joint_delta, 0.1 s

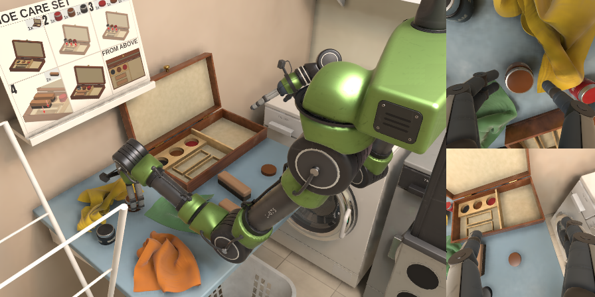R joints 17 8 140 53 -104 103, 528 -240 1102, 64 0 -77, -13 -98 -11, 126, tips 0 -75 146, 12 74 147, -12 74 147. L joints 8 24 90 24 -74 149, 679 250 925, 9 -5 -99, 90 -42 11, 72, tips 0 45 146, 12 -44 147, -12 -44 147. Torso joints 619. Base. Camera -179 808 1815, 53 -61 -59, -75 -66 -1

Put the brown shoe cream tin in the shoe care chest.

Rt500500500 L499494488502517493501t500500500i500500500m500500500 B500500500
